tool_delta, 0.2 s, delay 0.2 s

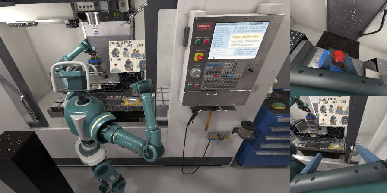R -40 433 794, -13 39 91, 96 -17 21, 110. L -545 438 1471, -7 65 76, 100 -1 9, 34. Base. Camera 1886, -2 55 83, 100 3 0

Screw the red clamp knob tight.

R500499500500500500500 L499496503426500562490 B500500500
